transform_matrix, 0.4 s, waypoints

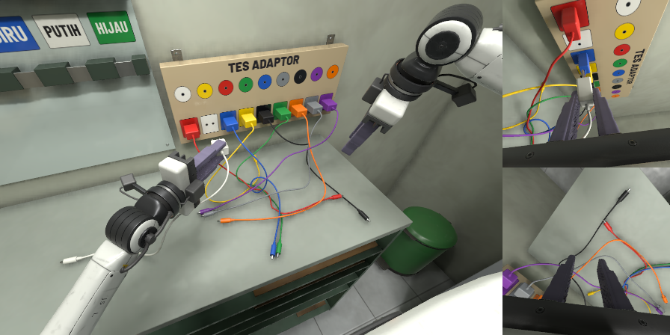R 448 -419 186, 33 -2 -94, -52 83 -20, 40. L 566 -117 166, 66 -75 -7, 2 -7 100, 23. Base. Head -22 43. Camera 147 -31 501, 68 -27 -68, -38 -93 0
right matrix: -0.787 -0.519 0.333 0.448 -0.557 0.830 -0.023 -0.419 -0.265 -0.204 -0.943 0.186; gripper: 0.040
left matrix: 0.754 0.020 0.656 0.566 0.656 -0.073 -0.751 -0.117 0.033 0.997 -0.069 0.166; gripper: 0.023
base: 0.000 0.000 0.000
head: -0.385 0.752

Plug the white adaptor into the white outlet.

right matrix: -0.786 -0.521 0.333 0.448 -0.559 0.829 -0.024 -0.419 -0.263 -0.205 -0.943 0.186
left matrix: 0.766 0.002 0.643 0.634 0.643 0.000 -0.766 -0.122 -0.002 1.000 -0.001 0.160; gripper: 0.000
head: -0.371 0.752
